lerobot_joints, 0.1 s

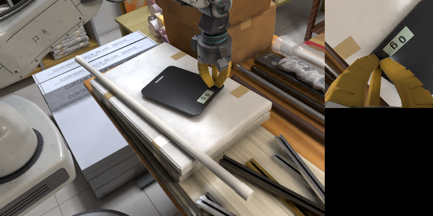R joints 10 63 64 53 -79, 598 -99 125, 0 0 -100, -93 36 0, 1. Torso joints 515. Camera 104 -540 664, 41 61 -68, 75 -65 -13
{"j1.pos": 10.5, "j2.pos": 62.9, "j3.pos": 64.4, "j4.pos": 52.9, "j5.pos": -79.3, "grip.pos": 1, "t1.pos": 514.6}

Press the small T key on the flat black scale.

{"j1.pos": 10.4, "j2.pos": 63.7, "j3.pos": 64.2, "j4.pos": 52.3, "j5.pos": -79.3, "grip.pos": 1, "t1.pos": 514.6}
